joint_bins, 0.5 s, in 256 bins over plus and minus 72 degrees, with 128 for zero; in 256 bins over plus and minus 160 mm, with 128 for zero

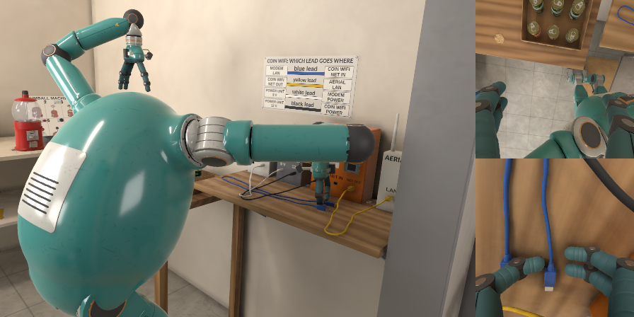R joints 88 85 -59 108 84 -88 30, 507 -349 823, 7 -12 -99, 96 26 4, 24, tips 0 -21 129, 12 20 131, -12 20 131. L joints 62 131 11 109 -35 115 -49, 276 333 1167, 0 0 -100, 0 -100 0, 126, tips 0 75 145, 12 -74 147, -12 -74 147. Torso joints 368. Base. Camera -534 -771 1209, 78 59 -22, 61 -79 4

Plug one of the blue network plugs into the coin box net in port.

127 129 129 126 129 126 141 50 128 128 128 128 128 128 128 128 128 128 128 128 128 128 128 128 255 128 128 128 128 128 128 128 128 128 128 128 128 128
